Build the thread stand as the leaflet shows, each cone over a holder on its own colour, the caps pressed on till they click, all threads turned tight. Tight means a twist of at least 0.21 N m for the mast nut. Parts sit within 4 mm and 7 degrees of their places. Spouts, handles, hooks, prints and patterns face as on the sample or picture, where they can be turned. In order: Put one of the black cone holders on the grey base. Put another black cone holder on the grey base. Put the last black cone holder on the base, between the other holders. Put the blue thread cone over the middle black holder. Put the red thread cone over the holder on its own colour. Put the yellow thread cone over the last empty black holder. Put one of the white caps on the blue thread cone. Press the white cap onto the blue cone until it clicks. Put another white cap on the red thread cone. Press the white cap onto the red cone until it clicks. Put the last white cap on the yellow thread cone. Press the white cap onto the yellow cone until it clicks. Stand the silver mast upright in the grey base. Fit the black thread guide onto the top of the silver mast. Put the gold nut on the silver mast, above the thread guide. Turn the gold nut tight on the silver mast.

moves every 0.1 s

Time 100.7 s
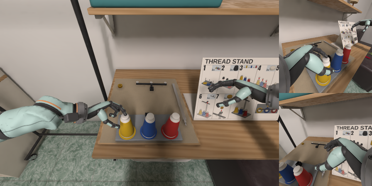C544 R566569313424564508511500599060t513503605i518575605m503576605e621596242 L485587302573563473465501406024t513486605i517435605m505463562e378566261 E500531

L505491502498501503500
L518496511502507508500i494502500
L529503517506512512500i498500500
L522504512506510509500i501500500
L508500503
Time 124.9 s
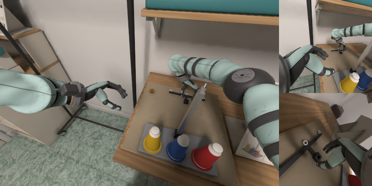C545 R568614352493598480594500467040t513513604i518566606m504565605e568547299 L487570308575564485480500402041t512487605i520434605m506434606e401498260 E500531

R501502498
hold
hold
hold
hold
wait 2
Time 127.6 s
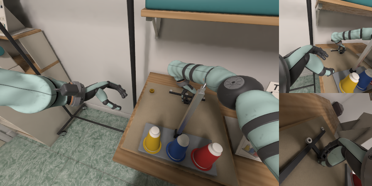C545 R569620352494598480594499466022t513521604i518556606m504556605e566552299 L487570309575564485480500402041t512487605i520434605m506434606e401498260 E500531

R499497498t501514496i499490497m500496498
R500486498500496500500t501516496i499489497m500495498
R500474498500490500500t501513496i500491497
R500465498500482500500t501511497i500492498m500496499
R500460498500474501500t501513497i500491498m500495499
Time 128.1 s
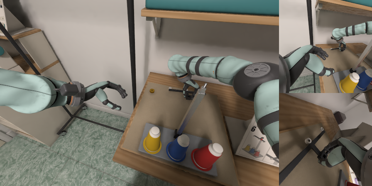C545 R569611351497598479598499481020t512523604i518555605m503556605e571543298 L487570308575564485480500402041t512487605i520434605m506434606e401498260 E500531

R500459498500471501500t501515496i500490497
R499459498500470500500m500495498
R497460497500470500500
R494461496500471500500i499490497
R490462493500471500500
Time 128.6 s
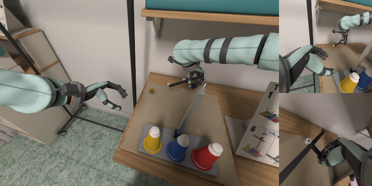C545 R567588350509598482591499542020t512523604i518554605m503555605e585526291 L487570309575564485480500402041t512487605i520434605m506434606e400498260 E500531

R486463489500471500500
R481467486499471500500
R478470485499471500500
R475474483500470500500
R473477482500470500500
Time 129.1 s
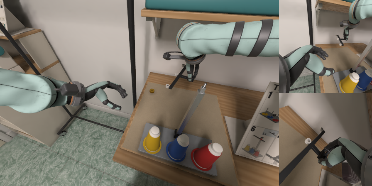C545 R555572343518598490553499585020t512523604i517555605m503555605e594518283 L487570309575564485480500402041t512487605i520434605m506434606e400498260 E500531

R471479481499471501500
R471481480499471501500
R472481479499471500500
R473480477499471500500
R476479476499471501500
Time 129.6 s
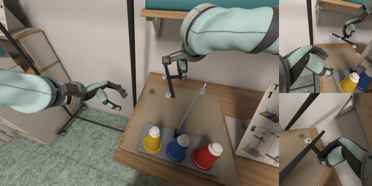C545 R540561332522598501500500600020t512523604i517555605m503555605e600517279 L487570309575564485480500402041t512487605i520434605m506434606e400498261 E500531

R479477475500470501500
R484475473500470501500
R489474471499471501500
R496474470498471500500
R503473471499471500500
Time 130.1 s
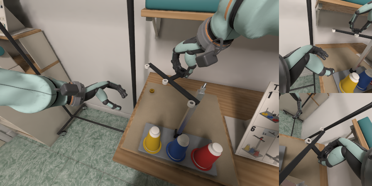C545 R534548318518598512446500584020t512523604i517555605m503555605e608517272 L487570309575564485480500402041t512487605i520434605m506434606e400498261 E500531

R510474472499470501500
R515475471498470501500
R517477471498471500500
R516481472499471500500
R512494479499475500500
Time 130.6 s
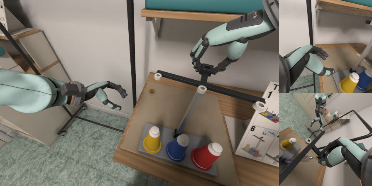C545 R541537305510597520412500547020t512523604i517555605m503555605e620520259 L487570309575564485480500402041t512487605i520434605m506434606e400498261 E500531

R507507487498480501500
R503508494498489501500
Rt501513496i500491497m501496499
Rt501511497i500493498m501497499
R499498498499500500500
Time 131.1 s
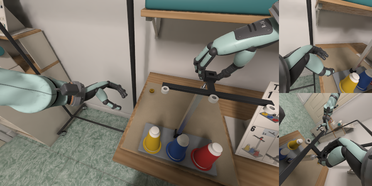C545 R543540301506598520405499530020t512522604i518555605m504555605e623523256 L487570309575564485480500402041t512487605i520434605m506434606e400498261 E500531

Rm500497499
R500499499
hold
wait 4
R499499499
R499499500
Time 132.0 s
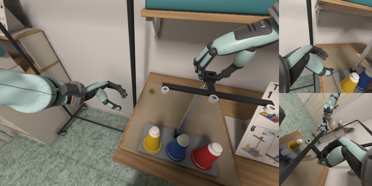C545 R543540301506598520405500530020t512522604i518555605m504556605e623523256 L487570309575564485480500402041t512487605i520434605m506434606e400498261 E500531

hold
hold
hold
R499500499497501501500
R499501499495503501500
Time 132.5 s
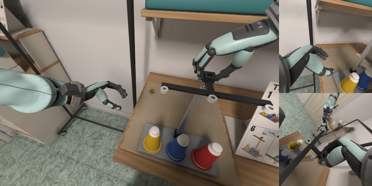C545 R542540302505598517405500531020t512522604i518555605m504556605e622523257 L487570309575564485480500402041t512487605i520434605m506434606e400498261 E500531

R499502499496502501500
R499502498
hold
hold
R500498499
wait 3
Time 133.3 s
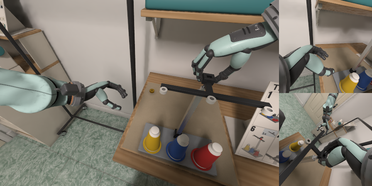C545 R542541301505599514405500532020t512522604i518555605m504556605e622524257 L487570309575564485480500402041t512487605i520434605m506434606e400498261 E500531

hold
R500500499
R500502499500501500500
R500503498
R500503498
R500503499
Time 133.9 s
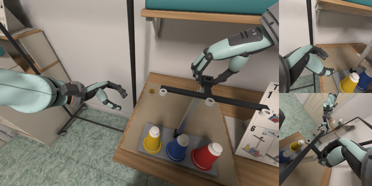C545 R542543301505599514406500533020t512522604i518555605m504556605e623524257 L487570309575564485480500402041t512487605i520434605m506434606e400498261 E500531

R500503499
R499504499
R499504499
R500503499
R500503498
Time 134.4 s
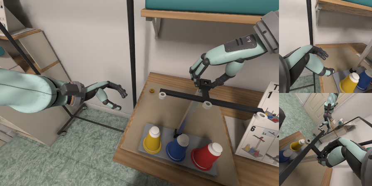C545 R542546301505599514406500533020t512522604i518555605m504556605e623525256 L487570309575564485480500402041t512487605i520434605m506434606e400498261 E500531

R499503498
R499503499
R500504499
R500504499
R500503499
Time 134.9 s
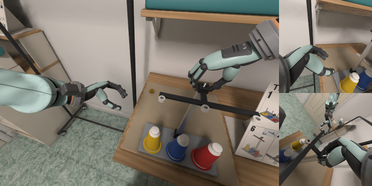C545 R542549301505599514406500533020t512522604i518555605m504556605e624526256 L487570309575564485480500402041t512487605i520434605m506434606e400498261 E500531

R500503499
R500502498
hold
Rt502513496i500492497
R500501500t502515496i500491497m500496499
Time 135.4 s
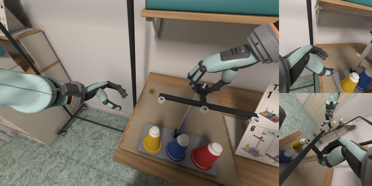C544 R542550301505599514406500533020t512523604i518555605m504556605e624526256 L487570309575564485480500402041t512487605i520434605m506434606e400498261 E500531

Rt502516495i499490497
Rt501508498i499495499m500498499 L499499501
R500500499500499500500t500499500i500500501m500499500 L497499505
Ri500501500m500501500 L494498509
R499500499500500500500t500498500i500501500m500502500 L492498513
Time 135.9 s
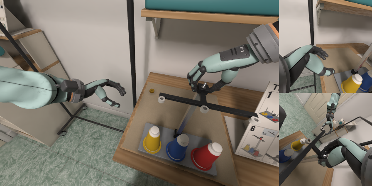C545 R542550301504599514405499532023t512521604i518556606m504557605e624527256 L485570312575564485480500402041t512487605i520434605m506434606e398500261 E500531

R499493499t500498500i500502499m500503500 L492499515
R500482499t500497500i500503500m500503500e497493501 L491499517
R506475505t500492500i500509500m500508500 L490498516
R515474516i500509500m500508500 L491498514
R519479521t501495500 L493498511
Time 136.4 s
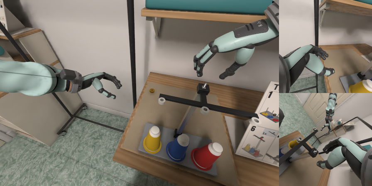C545 R547540306504599514405499532039t512514604i518565605m504565605e623524256 L480570321575564485480500402041t512487605i520434605m506434606e393509263 E500531

R517486518 L496499508
R511492511 L498499504
hold
hold
R500498498
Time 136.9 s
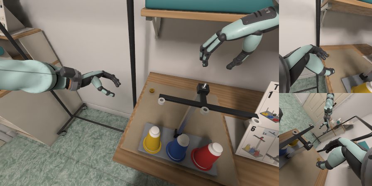C545 R550537310504599514405499532041t513513604i518567605m504567605e622524257 L479570323575564485480500402041t512487605i520434605m506434606e391511263 E500531

L500498499
hold
hold
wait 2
L501499498
hold
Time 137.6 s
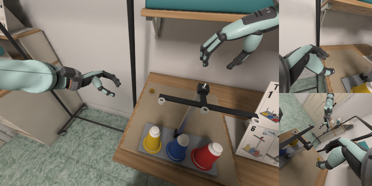C545 R550537310504599514405500532041t513513604i518567605m504567605e623524257 L480570323575564485480500402041t512487605i520434605m506434606e391511263 E500531

hold
hold
B499500496
B496500483
B492500466
B489501451
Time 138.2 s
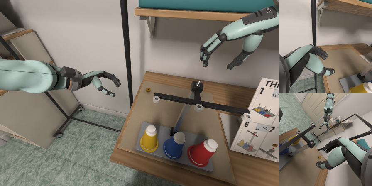C545 R551537310505599514405500532042t513513604i518567605m504567605e624524253 L480570323575564485480500402041t512487605i520434605m506434606e393511264 E500531

B486501440
B485500436
B486500440
B488501448
B491501461
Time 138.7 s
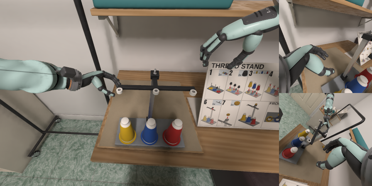C544 R550537310504599514405499532042t513513604i518567605m504567605e623524254 L479570323575564485480500402041t512487605i520434605m506434606e392511265 E500531

B495500478
hold
hold
hold
hold
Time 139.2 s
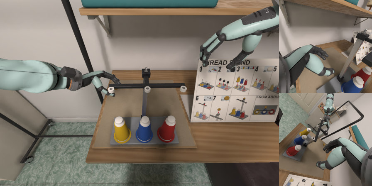C545 R550537310504599514405500532042t513513604i518567605m504567605e622524257 L480570323575564485480500402041t512487605i520434605m506434606e391511263 E500531

hold
hold
hold
hold
hold
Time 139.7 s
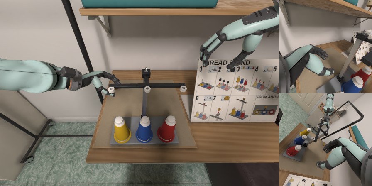C545 R550537310504599514405499532042t513513604i518567605m504567605e622524257 L480570323575564485480500402041t512487605i520434605m506434606e391511264 E500531

hold
Le497506502
hold
Le494511502
Le491517502
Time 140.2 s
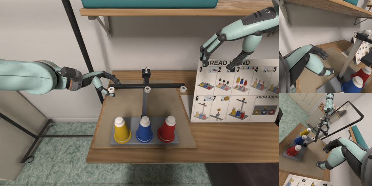C545 R550537310504599514405499532042t513513604i518567605m504567605e622524257 L480570323575564485480500402041t512487605i520434605m506434606e389514264 E500531

Le489521502
Le489525503
Le490525503
Le491525503
Le491528503
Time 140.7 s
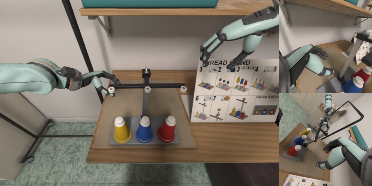C545 R550537310504599514405499532042t513513604i518567605m504567605e623524257 L479570323575565485481500402041t512487605i520434605m506434606e384526264 E500531

Le493528504
Re499500502 Le495527504
L501498498e495528503
R499500499498501501500t500502500i500497500m500497500 L501497499t500502500i500498500m500498500e497526504
R496504502490507504500t500504500i500498500m500499500 L499493504501498502500e500517505
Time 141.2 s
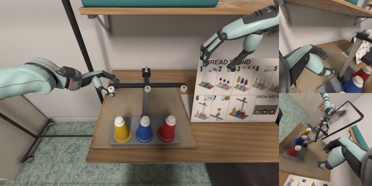C545 R550537310504599513406499533041t513513604i518566605m504566605e622524257 L480570323575565485481500402041t512487605i520434605m506434606e380540265 E500531

R493507506482513507500t500510499i500495499m500497499 L498492511501496506500e504505508
R492510507479515510500t500502500i500499500m500499500 L495507523502493511500
R492511507479516512500t500506500i500495500m500497500 L493522533502491515500
R492512506480516513500t500496501i500501501m500500501 L492529538501490517500
R492512505481516513500 L491530539501489518500
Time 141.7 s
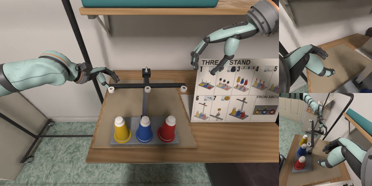C545 R545543313483596477418499558030t513519604i518561605m504563605e621526261 L476577337561579495494499400044t512489605i520433605m506432606e386543273 E500531

R493511505482516515500 L491531538501489518500
R493511505483515516500 L491532538501489518500
R493512504484515517500 L492532539500489518500
R492513504485516518500 L492532539499489518500
R493513504486516519500 L492532539498489518500
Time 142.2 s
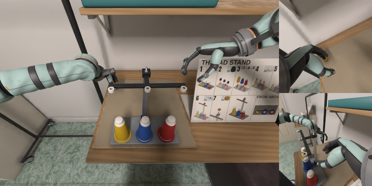C545 R540550315447574459439500579036t513515605i518564606m504564606e624532259 L470596359532595503514499401044t512489605i520432605m506432606e401548287 E500531

R493512504487516520500 L491532539498489518500
R492513503489516521500 L492531538498489517500
R491513502490516521500 L492528535497490515500
R491513502491515522500 L494521526498493512500
R491513502492515523500e508555495 L496513516499496508500
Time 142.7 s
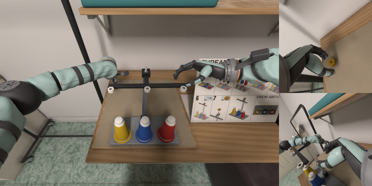C545 R534557318413537468465499594036t513515605i518564606m504564606e628541254 L465612378504600500532499405044t512489605i520432605m506432606e425555297 E500531

R490513502493516523500e505566496 L498505507500498504500
R491512502494517523500e500557495
R485511500496514521500e495546501 L498498499
R479509500498511518500
R472504500499507510500
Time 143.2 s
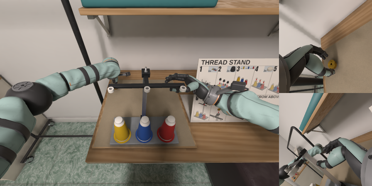C545 R527563320400498491491500600036t513515605i518564606m504564606e628568253 L465614381500600500533500406044t512489605i520432605m506432606e429557298 E500531

R468499498
R467497497
R469497496500500500500
R474497497
R480498498
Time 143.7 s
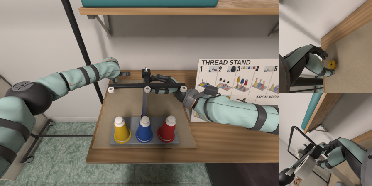C545 R512562319400494493493500600036t513515605i518564606m504564606e621560267 L465614381500600500533500406044t512489605i520432605m506432606e429557298 E500531

R489498498
hold
hold
hold
hold
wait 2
